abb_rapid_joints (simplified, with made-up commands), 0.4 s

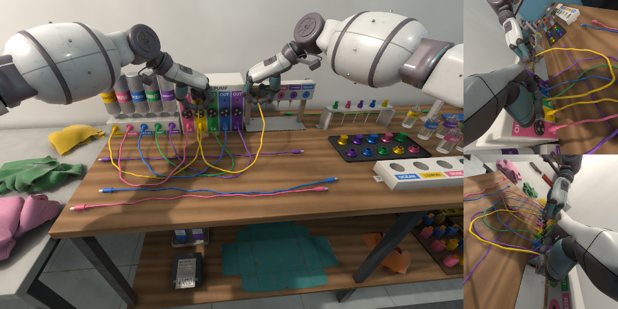R joints 130 37 -90 66 123 -62 -64, 937 -152 937, 19 6 -98, 12 99 9, 0, tips 24 49 134, 28 68 136, 9 54 89. L joints 128 33 -88 74 111 -53 -48, 931 54 924, 24 -4 -97, -19 98 -9, 0, tips 22 -50 134, 28 -66 137, 9 -56 79. Torso joints 287. Base. Head -5 38. Camera 261 -7 1249, 78 -6 -62, -8 -100 0
T_ROB_R: MoveAbsJ [129.5,36.6,-89.9,66.0,122.7,-62.3,-63.7], v10, fine, tool0;
T_ROB_R: g_MoveTo 0.0;
T_ROB_R: Set_thumb [24.5,48.8,133.7];
T_ROB_R: Set_index [27.9,68.2,135.9];
T_ROB_R: Set_middle [8.8,54.3,88.7];
T_ROB_L: MoveAbsJ [127.8,32.9,-88.4,73.5,110.5,-53.1,-48.4], v10, fine, tool0;
T_ROB_L: g_MoveTo 0.0;
T_ROB_L: Set_thumb [22.3,-50.2,133.6];
T_ROB_L: Set_index [27.6,-66.2,136.8];
T_ROB_L: Set_middle [8.8,-56.2,78.7];
Set_torso [287.4];
Set_base [0.0,0.0,0.0];
Set_head [-4.6,38.2];

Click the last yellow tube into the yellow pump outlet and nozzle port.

T_ROB_R: MoveAbsJ [129.5,36.3,-89.8,65.3,122.8,-62.5,-63.9], v10, fine, tool0;
T_ROB_R: Set_thumb [25.1,53.7,131.1];
T_ROB_R: Set_index [28.5,63.9,133.6];
T_ROB_R: Set_middle [8.8,54.5,88.4];
T_ROB_L: MoveAbsJ [127.7,32.5,-88.3,72.9,110.6,-53.3,-48.7], v10, fine, tool0;
T_ROB_L: Set_thumb [26.4,-63.2,126.6];
T_ROB_L: Set_index [30.5,-53.2,128.7];
T_ROB_L: Set_middle [8.8,-56.2,78.5];
Set_base [0.2,0.0,0.0];
Set_head [-4.5,38.2];
